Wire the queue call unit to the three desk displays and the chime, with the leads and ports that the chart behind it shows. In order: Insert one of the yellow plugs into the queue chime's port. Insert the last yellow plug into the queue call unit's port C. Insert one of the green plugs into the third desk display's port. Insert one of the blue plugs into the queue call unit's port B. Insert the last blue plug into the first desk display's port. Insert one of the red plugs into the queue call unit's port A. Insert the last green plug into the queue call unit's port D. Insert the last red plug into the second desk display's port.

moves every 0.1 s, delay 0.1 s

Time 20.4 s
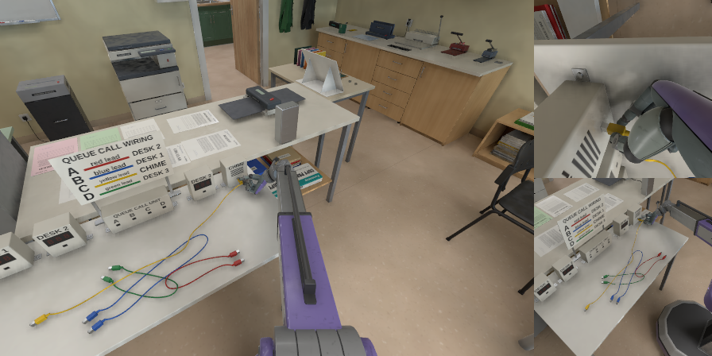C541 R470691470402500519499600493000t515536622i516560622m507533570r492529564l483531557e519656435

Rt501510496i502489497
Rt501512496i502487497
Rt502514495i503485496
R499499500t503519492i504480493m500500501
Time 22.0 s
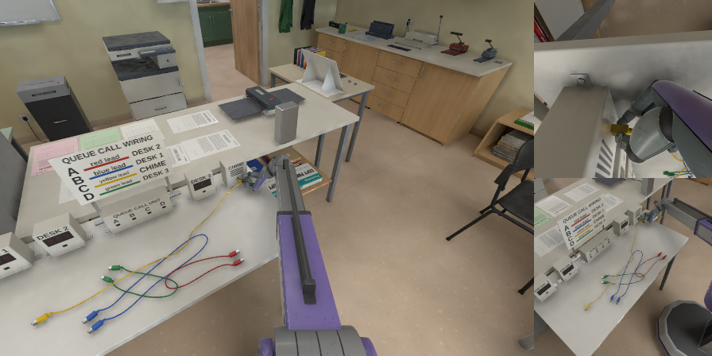C541 R468691474402501519496597475000t509541620i516561622m507533570r492529564l483531557e517657444

R494498504
R497498501
R499498499500501501500
R500498498
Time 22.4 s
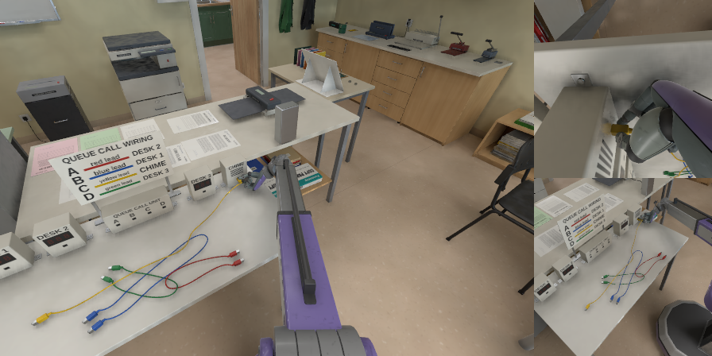C541 R468691474402501519496597475000t510541620i516561622m507533570r492529564l483531557e518657443

R501498498
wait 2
R500499498t504517493i503481494r500500499
R501500497t499500500i500499500r500500501l500500501
Rt500499500i500501500r499500500l499500500
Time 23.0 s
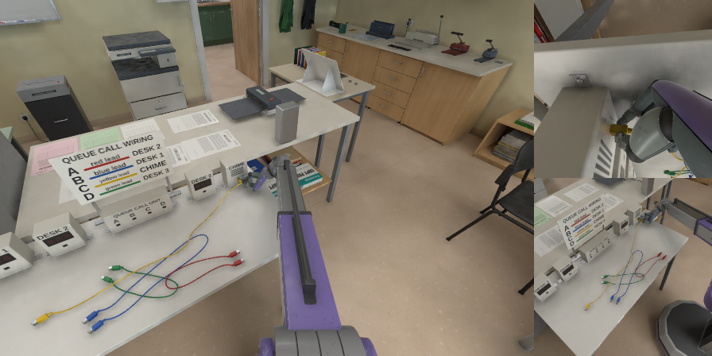C542 R470696469402500519495597475000t510539621i516561622m507533570r492529564l483531557e520662438

Rr500500499l500500499
Rt500501499i499501500r500500499l501500500
Rt500500499i500501500l501500500
Rt500496499i499505500m500500501r500500501l500500501
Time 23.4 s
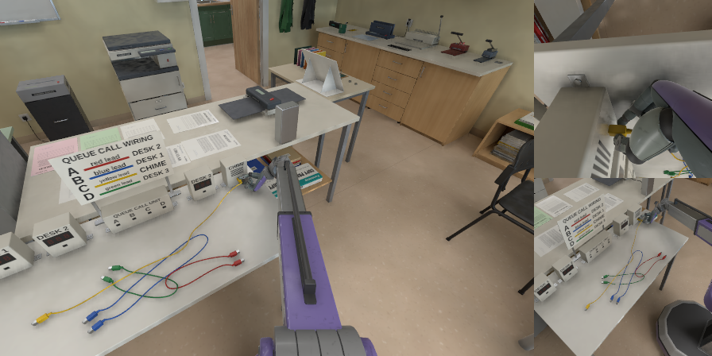C541 R469691473402500520495597475000t510537621i516563622m507533570r492529564l483531556e519657442

Rt503490500i499508501m500502505r499501507l500499505
Rt504491501i499506501m500501510r499501506l500501509
R501498499t504495501i500501500m500502512l500500506
R512494498503498500500t502499501i500498500r500501503l500500506
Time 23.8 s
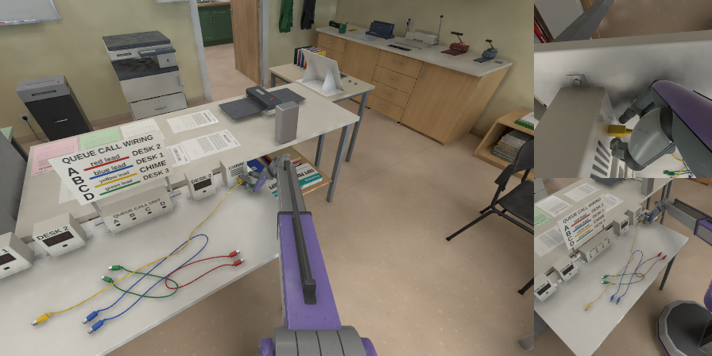C541 R469691473402500519495597475009t514528621i515569623m507534579r492530571l482531563e519657442

R523488496507495499500m500502504r500501503l500500505
R525481496511492499500m499502504r500501503
R518476497514490500500t501500500r500501503
R506475493515488500500r500500502l500501502
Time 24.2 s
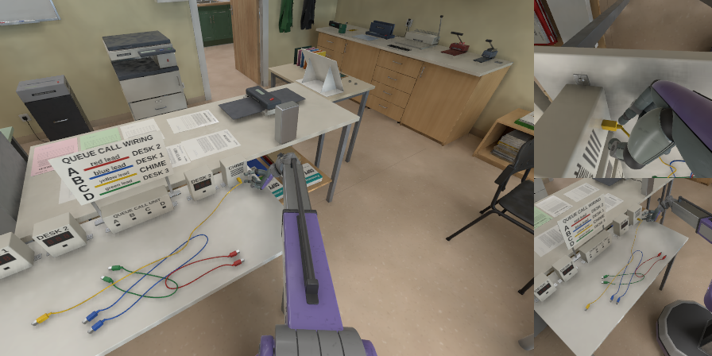C541 R478684471400499509498599488009t514528622i515567623m506536585r492531575l482531567e527651442

R495477488516488500500r500500502l500501502
R482481478516488500500m500500501l500501502
R472486470516489500500l500501502
R465489465515489500500
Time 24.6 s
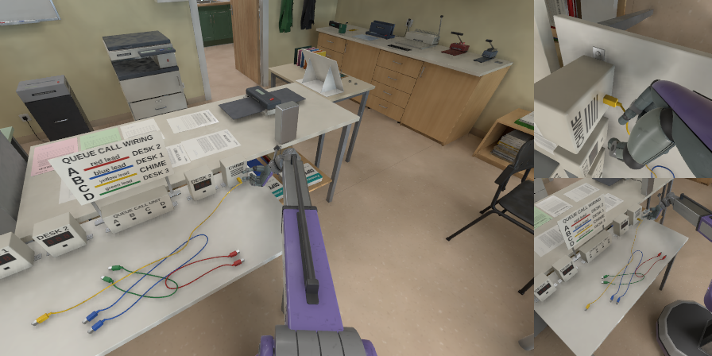C541 R471677463400500492499599511009t515528622i515567623m506536587r492531577l482532570e522645435

R462491463514490500500
R462493462513490500500
R462494463512491500500
R461495463512491500500
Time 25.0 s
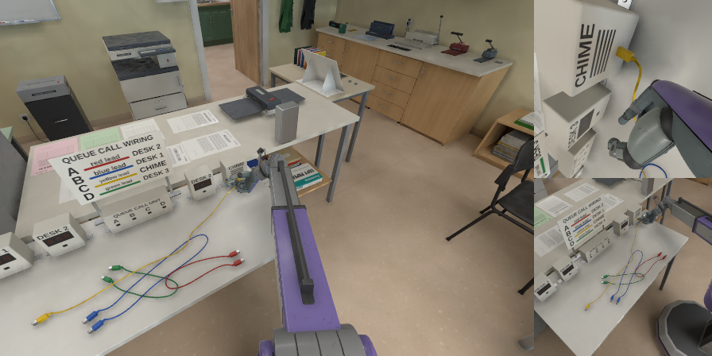C541 R455674447403503478496595530009t515528622i515567623m506536587r492531578l482532570e508642421

R461496462512492500500
R461497462511492500500
R461497462511492500500
R461497463511492499500
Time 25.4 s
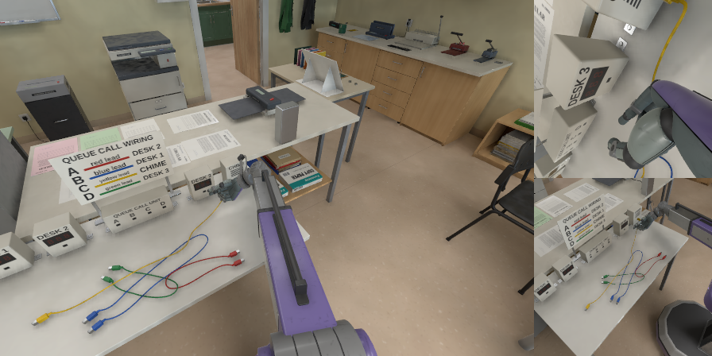C541 R438673431406508467492589545009t515528622i515567623m506536587r492531578l482532570e494641407

R462498463511492499500
R461498463510492500500
R461498463510492500500
R461498462510493500500
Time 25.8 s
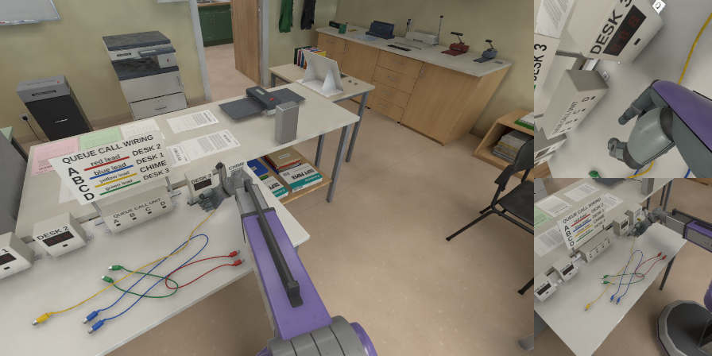C541 R422678411411515458487581557009t515528622i515567623m506536587r492531578l482532570e480645390

R461498462510493500500
R461498463510493500500
R461499463510492500500
R462499463510493500500
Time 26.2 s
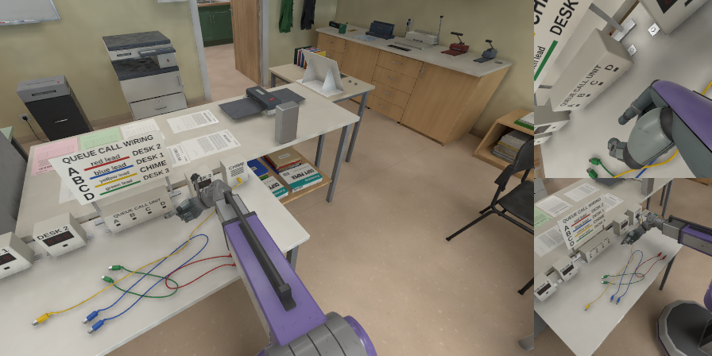C541 R405678395416522451480572567009t515528622i515567623m506536587r492531578l482532570e466644377

R461499463510493500500
R461499463510492500500
R461500463510492500500
R461500462511492500500
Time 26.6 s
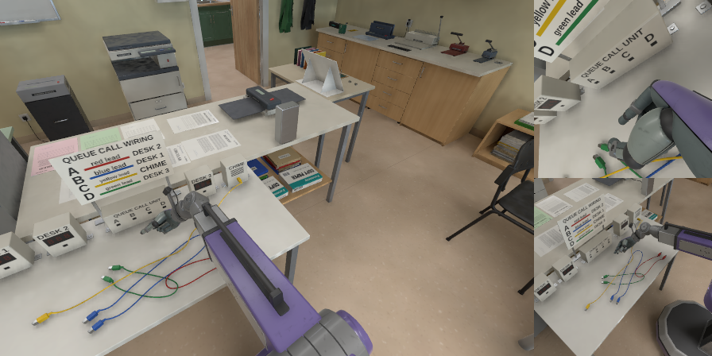C541 R388678379422530446473562574009t515528622i515567623m506536587r492531578l482532570e452644365

R461500462511492500500
R461501463511492500500
R461502463511492500500
R461502463512491500500
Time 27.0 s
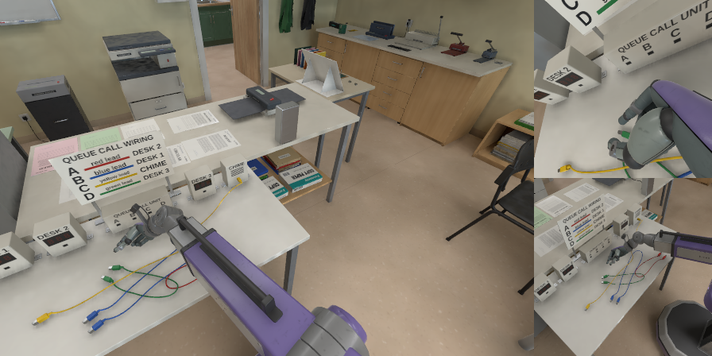C541 R371679363428540443464549579009t515528622i515567623m506536587r492531578l482532570e438644352

R462503464512491500500
R462504464512491500500
R462505463513490500500
R462507463515489500500
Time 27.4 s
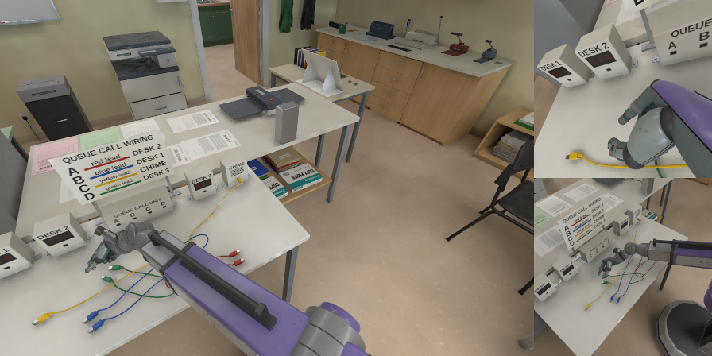C541 R355682348437551442453534581009t515528622i515567623m506536587r492531578l482532570e423645341

R464509465515489500500
R468512469515489501500
R473514473515489501500
R480517480515489500500
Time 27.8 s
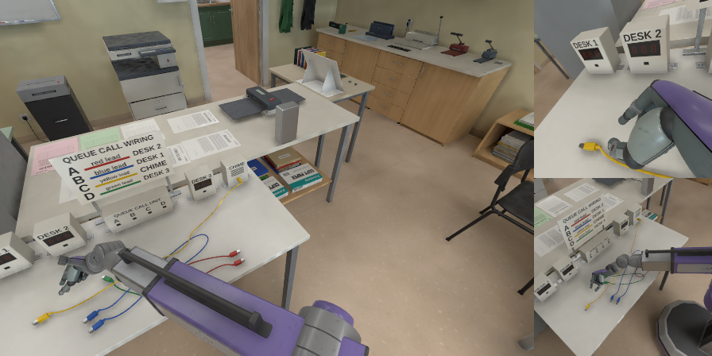C541 R341688334446564445439516578009t515528622i515567623m506536587r492531578l482532570e409648330

R487519487514490500500
R494513494509493500500
R499504498
hold
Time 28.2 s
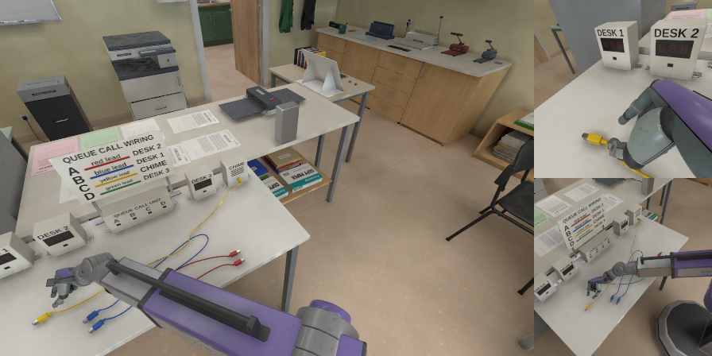C541 R338694331452572449432506573009t515528622i515567623m506536587r492531578l482532570e405653328

hold
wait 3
R502499501
hold
hold
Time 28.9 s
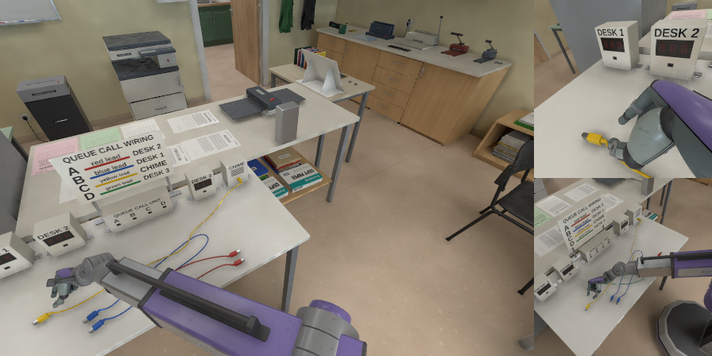C541 R338694331452571449432506573009t515528622i515567623m506536587r492531578l482532570e405653328

hold
R493502491
R485507481501500500500
R483511479
R487513484
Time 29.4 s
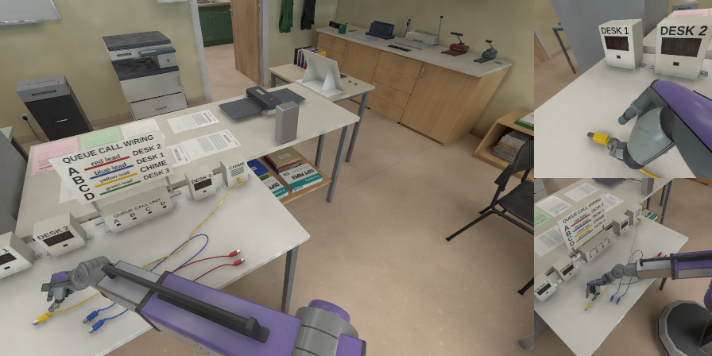C541 R333696326452572450432505573009t515528622i515567623m506536587r492531578l482532570e400655323

R493513491
R497512495
R499507498
R500502499500500499500
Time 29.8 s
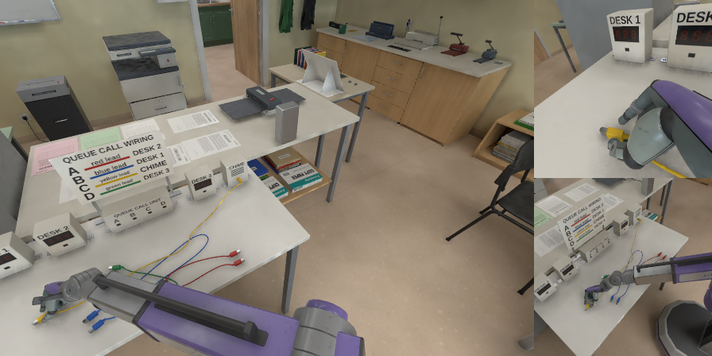C541 R330702322452572450432505573009t515528622i515567623m506536587r492531578l482532570e398660321

hold
hold
R502499500t500501500i500497500
R502500500500500501500t500505500i501494499
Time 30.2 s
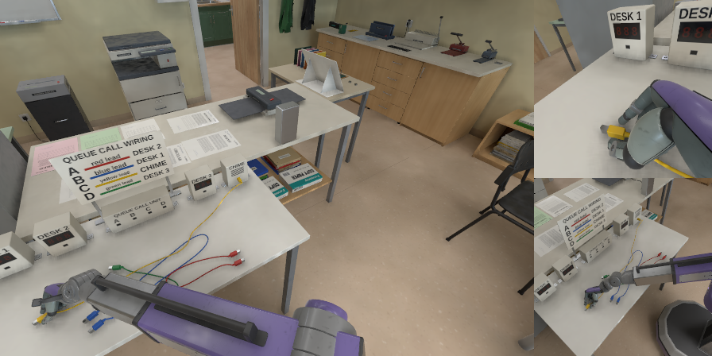C541 R330702322453572450432506573009t515528622i515567623m506536587r492531578l482532570e398659321

R502501500
R501501500t500504500
R501500500t500504500i500502500
R502500500t500504500
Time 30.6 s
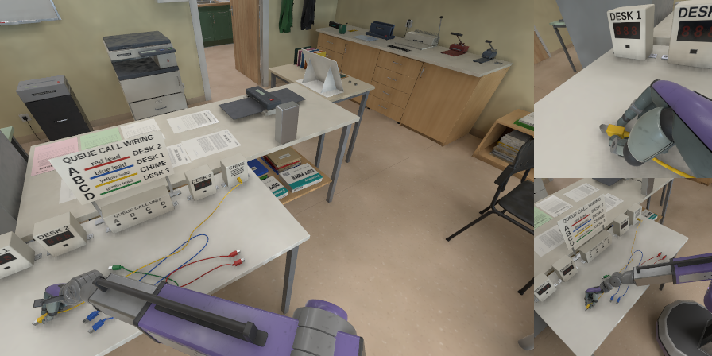C541 R330703322452572450432505573001t515533622i516561622m506536587r492531578l482532570e398660321

R502500499t500504500
R502499499t499504500i499503501
R502498499t500504500i499504501
R502498499t500504500i499506501
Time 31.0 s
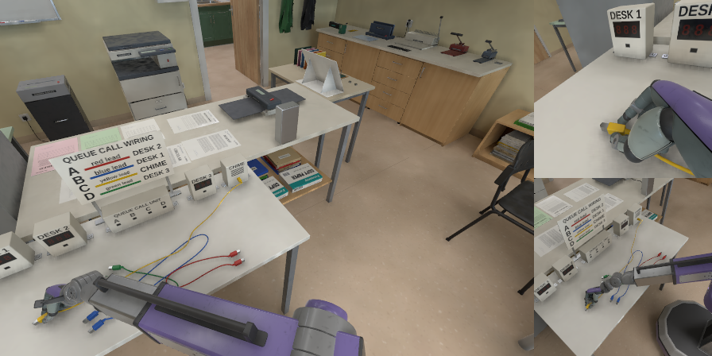C541 R331703322452572450432505573000t515538622i515565623m506536587r492531578l482532570e399660320

Rt500504500
Rt500504500
Rt500504500
Rt500506497i501489499m500499498r500500499l501500500
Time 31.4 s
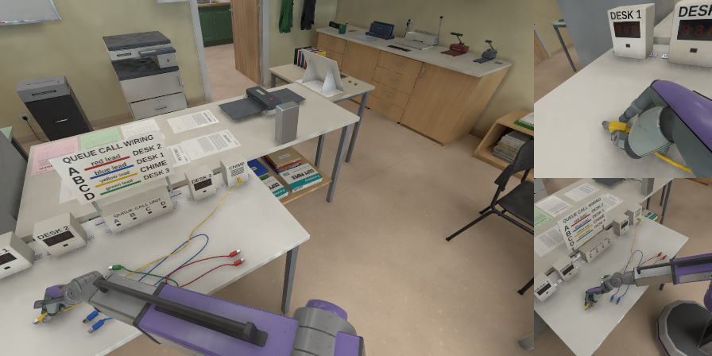C541 R331703322452572450432505573000t515540623i515570623m506537587r492531578l482532570e399660320

Rt500501499i501496499m500499500r499500500l501500501
Ri500498500
Rt501509497i501494499m500499499r500500499l501500500
R502497501499501500500t502516493i502486497m501498496r500499496l501500497
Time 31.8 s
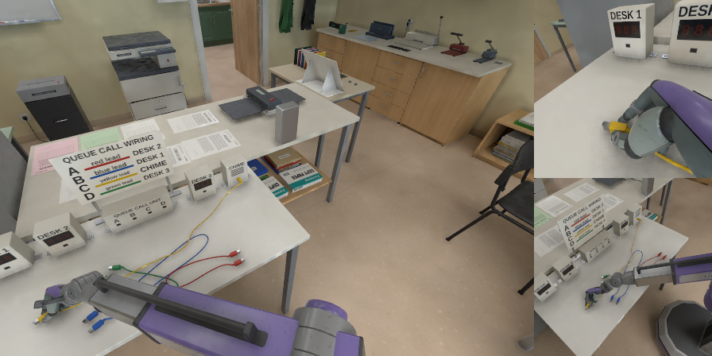C541 R331703322452572450432505573000t515540622i515566623m506537587r491531578l482532570e399660320

R505487505495504501500t502521490i503481495l502499496
R509476510491507501500m501498496r500499496l502499496
R514475516488510502500m500498496r500499496l502499496
R518480521486512502500m500498496r500499496l501499496
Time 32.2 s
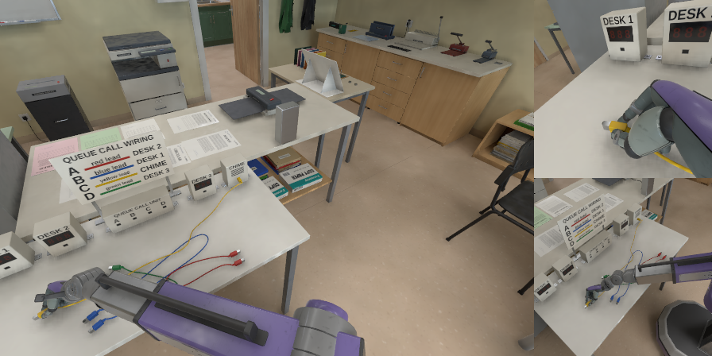C541 R333697325448567447437511577000t516542622i516564622m507536585r491530574l483531566e403655323

R520484525485512502500m500498496r500499496l501499496
R521488526485512502500m500498496r500499496l501500496
R522491528485512502500m500498496r500499496
R523493528485512502500t502519491m500499496r500499496l501500498
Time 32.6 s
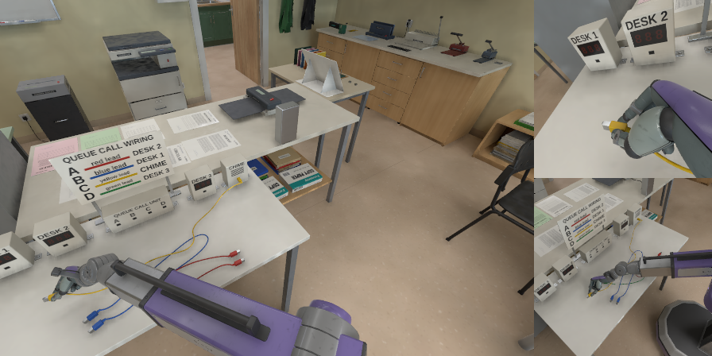C541 R341690335436553445451527583000t516542621i516564622m506535582r492529570l484530560e412652330

R523494528486512502500m500499496r500499496l500501498
R523495529486513502500
R523496529486513502500m501499496r500500496l500501499
R523497529485512502500
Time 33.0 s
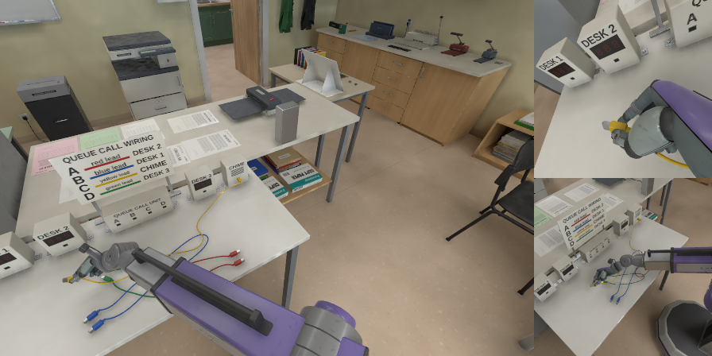C541 R350688347425540447465544583000t516542621i516564622m506535579r492528566l483531558e421652338

R524498529485512502500m500499496
R524498530486512502500m500499496r500501497
R524498529486512502500
R524499529486512502500m500499496
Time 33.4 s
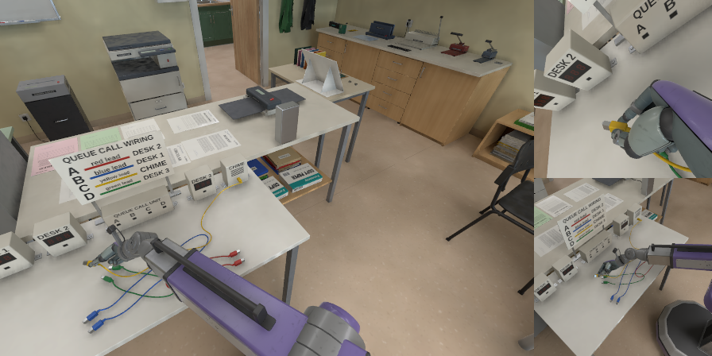C541 R359687360415527454478560577000t516542621i516564622m507534575r492529564l483531557e430653346

R523500529486513501500
R523500529485513501500
R522499528485512502500m500499497
R522500529486512502500
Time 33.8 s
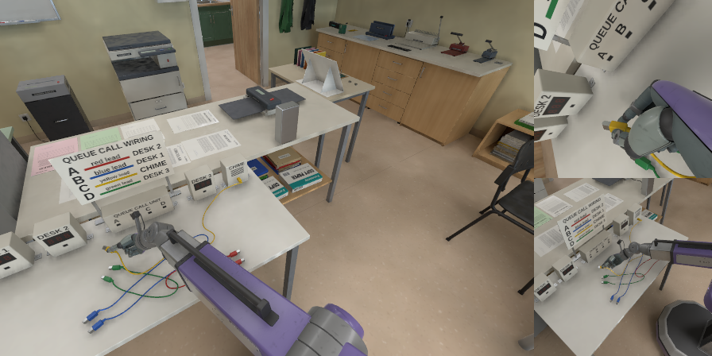C541 R368687372407516466489575565000t516542621i516564623m507533572r492529564l483531557e438653353

R521501528486512502500
R521501527485513502500
R519501526485513502500
R518501525486512502500
